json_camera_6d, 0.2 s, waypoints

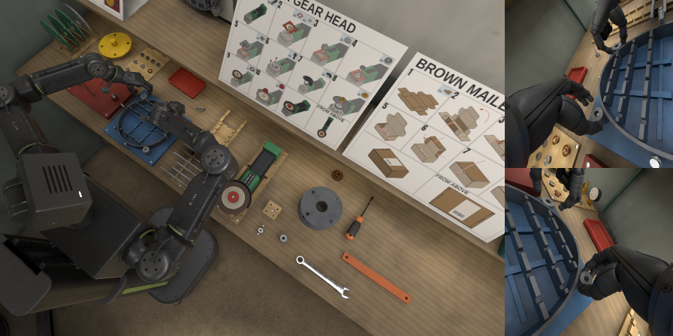R -312 -206 1100, -2 36 93, 9 -93 36, 17, tips 12 24 104, 20 54 105, 4 52 105, -8 36 47, -18 35 42. L -455 -309 1118, 0 36 93, -98 20 -7, 38, tips 12 -14 105, 20 -65 105, 5 -65 105, -8 -34 53, -18 -33 49. Base. Camera 1013, 2 -34 -94
{"right": {"position": [-0.312, -0.206, 1.100], "rotation": [-0.996, -0.088, 0.015, 0.087, -0.930, 0.356], "gripper": 0.017, "thumb": [0.012, 0.024, 0.104], "index": [0.020, 0.054, 0.105], "middle": [0.004, 0.052, 0.105], "ring": [-0.008, 0.036, 0.047], "little": [-0.018, 0.035, 0.042]}, "left": {"position": [-0.455, -0.309, 1.118], "rotation": [0.212, 0.913, -0.349, -0.977, 0.199, -0.074], "gripper": 0.038, "thumb": [0.012, -0.014, 0.105], "index": [0.020, -0.065, 0.105], "middle": [0.005, -0.065, 0.105], "ring": [-0.008, -0.034, 0.053], "little": [-0.018, -0.033, 0.049]}, "base": [0.000, 0.000, 0.000]}

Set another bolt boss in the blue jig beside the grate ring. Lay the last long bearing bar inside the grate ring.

{"right": {"position": [-0.312, -0.206, 1.101], "rotation": [-0.996, -0.089, 0.022, 0.090, -0.928, 0.361], "gripper": 0.002, "thumb": [0.014, 0.044, 0.097], "index": [0.018, 0.043, 0.101], "middle": [0.005, 0.042, 0.100], "ring": [-0.008, 0.036, 0.047], "little": [-0.018, 0.035, 0.042]}, "left": {"position": [-0.455, -0.310, 1.115], "rotation": [0.212, 0.912, -0.351, -0.977, 0.198, -0.075], "gripper": 0.038, "thumb": [0.012, -0.014, 0.105], "index": [0.019, -0.065, 0.105], "middle": [0.005, -0.065, 0.105], "ring": [-0.008, -0.034, 0.054], "little": [-0.017, -0.033, 0.049]}, "base": [0.000, 0.001, 0.000]}
